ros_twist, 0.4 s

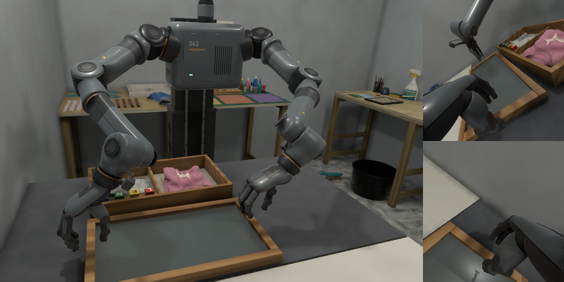R 623 -459 65, 5 7 -100, 2 -100 -7, 44, tips 17 16 124, 26 76 125, 6 77 125, -15 77 121. L 611 -28 68, -7 -8 -99, -2 100 -8, 44, tips 17 -16 124, 26 -77 124, 6 -77 125, -15 -77 121. Base. Camera 1271 -412 541, -88 33 -36, 34 94 4

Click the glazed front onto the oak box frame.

right_twist: {linear: {x: 0.006, y: -0.003, z: -0.007}, angular: {x: 0.02, y: 0.00, z: -0.06}}
right_gripper: {position: 0.043}
right_thumb: {thumb_x: 0.000, thumb_y: 0.000, thumb_z: 0.000}
right_index: {index_x: 0.000, index_y: 0.000, index_z: 0.000}
right_middle: {middle_x: 0.000, middle_y: 0.000, middle_z: 0.000}
right_ring: {ring_x: 0.000, ring_y: 0.000, ring_z: 0.000}
left_twist: {linear: {x: 0.005, y: -0.012, z: -0.006}, angular: {x: -0.01, y: 0.00, z: -0.06}}
left_gripper: {position: 0.044}
left_thumb: {thumb_x: 0.000, thumb_y: 0.000, thumb_z: 0.000}
left_index: {index_x: 0.000, index_y: 0.000, index_z: 0.000}
left_middle: {middle_x: 0.000, middle_y: 0.000, middle_z: 0.000}
left_ring: {ring_x: 0.000, ring_y: 0.000, ring_z: 0.000}
cmd_vel: {linear: {x: 0.000, y: 0.000}, angular: {z: 0.000}}
